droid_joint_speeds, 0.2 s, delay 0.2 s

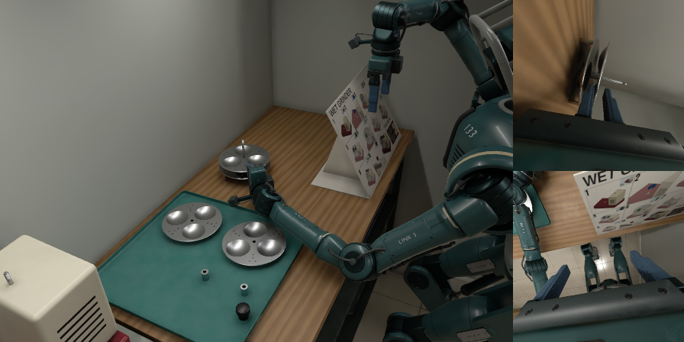R joints 136 17 -96 91 -46 97 -105, 352 -16 326, 0 0 -100, 0 -100 0, 110. L joints 46 20 -36 63 -76 30 24, 700 83 64, 67 -73 -12, 8 -9 99, 18. Torso joints 254. Base. Camera 113 1049 809, 42 -72 -55, -88 -48 -5

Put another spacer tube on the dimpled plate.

[0.00, 0.00, 0.00, 0.00, 0.00, 0.00, 0.00, 0.00, -0.14, 0.46, -0.09, 0.54, -0.13, -0.03, 0.35, 0.67, 0.000, 0.000, 0.000, 0.00]
